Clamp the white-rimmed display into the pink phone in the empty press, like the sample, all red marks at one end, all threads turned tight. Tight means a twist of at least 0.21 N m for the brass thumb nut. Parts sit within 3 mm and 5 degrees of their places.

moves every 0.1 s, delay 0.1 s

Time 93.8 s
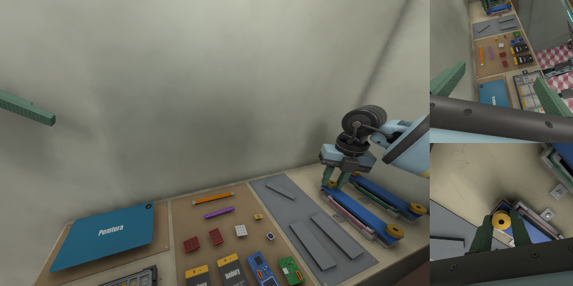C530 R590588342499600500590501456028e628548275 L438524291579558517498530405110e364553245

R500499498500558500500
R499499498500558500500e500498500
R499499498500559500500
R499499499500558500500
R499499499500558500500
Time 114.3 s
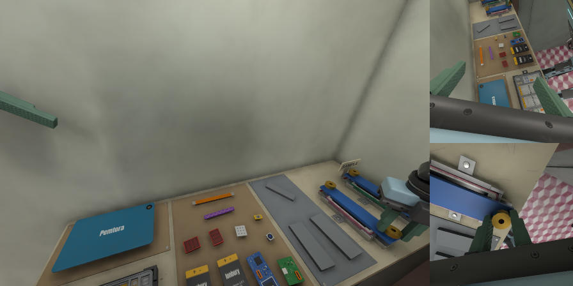C530 R602590305500600500582500442028e645548242 L438525291579558517498530405110e364554245

R500500500500502500500
R500500500500508500500
R500500500500515500500
R500500500500519500500
R501500500500519500500
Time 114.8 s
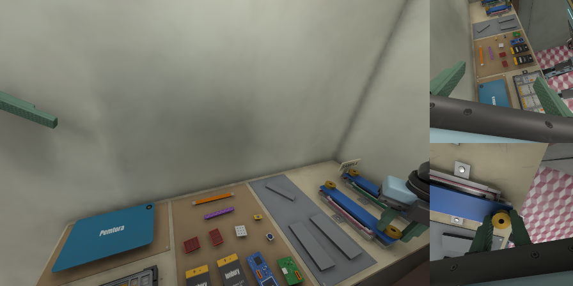C530 R602590305500600500569500428027e645548242 L438525291579558517498530405110e364554245

R501500500500520500500
R500500500500519500500
R500500500500514500500
R500500500500500500500
hold
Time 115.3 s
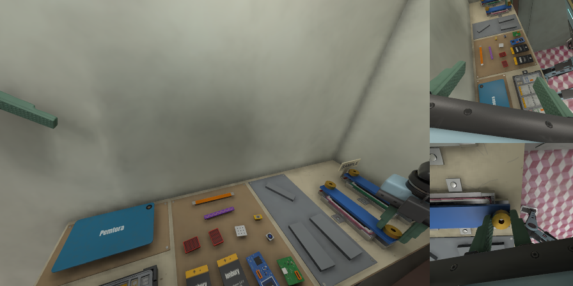C530 R602590305500600500551500414028e645548242 L438525291579558517498530405110e364554245

hold
hold
hold
R500500500500500500510
R500500500500500500509
hold
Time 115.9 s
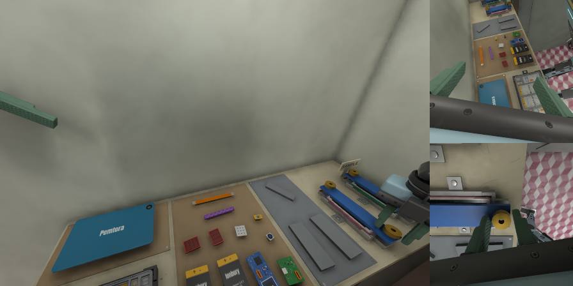C530 R602590305500600500553500415036e645548242 L438525291579558517498530405110e364554245

R500498500
R500494500500500500503
R500488500
R500482499500500500510
R499478494
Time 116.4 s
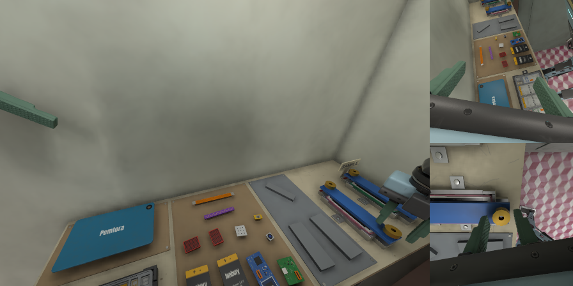C530 R602586305500600500553500415046e645548242 L438525291579558517498530405110e364554245

R499476486500500500511
R499475477
R498476470500500500509
R498479467
R498481468499500501504
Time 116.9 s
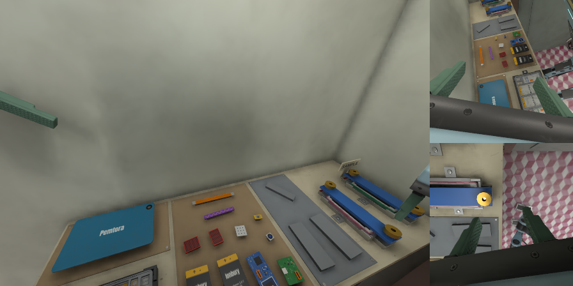C530 R602573294500600501553501415066e646545238 L438525291580558517498530405110e364554245

R498485475
R499490483
R500495491
hold
hold
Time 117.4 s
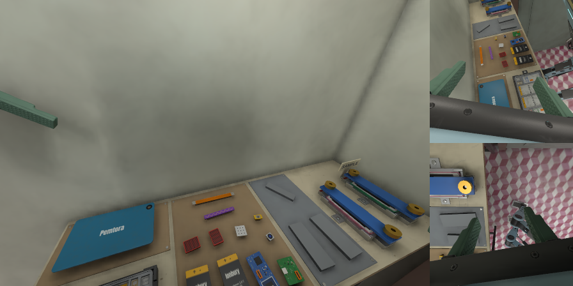C530 R601567284500600500553500415070e647543229 L438525291580558517498530405110e364554245

R500500500
hold
hold
hold
hold
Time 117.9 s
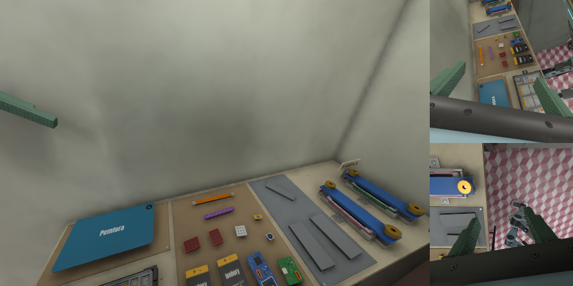C530 R601567284500600500553500415070e647543229 L438525291579558517498530405110e364554245

hold
hold
hold
hold
hold
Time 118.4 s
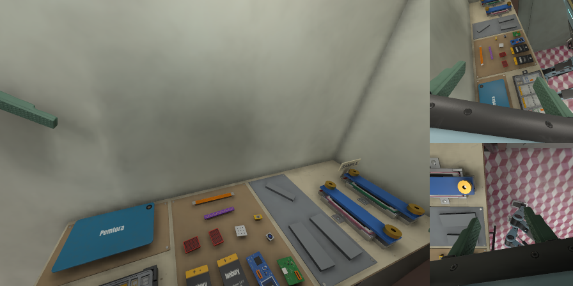C530 R601567284500600500553500415070e647543229 L438525291579558517498530405110e364554245

done
